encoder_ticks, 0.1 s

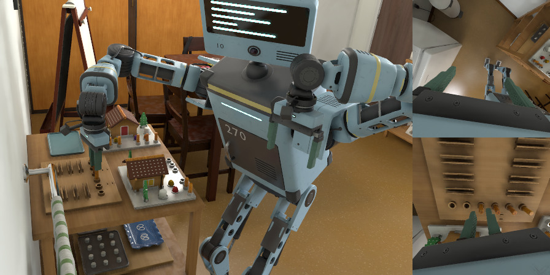R joints 133 44 -112 95 102 -80 53, 537 -260 72, 0 0 -100, -10 -99 0, 22. L joints 23 126 35 126 -43 90 -132, 316 295 289, 0 0 -100, 0 -100 0, 110. Torso joints 414. Base. Camera 1106 756 740, -65 -62 -43, -72 69 8
3560,2548,775,3129,3203,1143,2655,22,2313,3485,2445,3478,1555,3071,548,110,414,0,0,2048

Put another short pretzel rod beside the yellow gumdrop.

3558,2552,775,3135,3199,1150,2665,22,2313,3485,2445,3478,1555,3071,548,110,414,0,0,2048
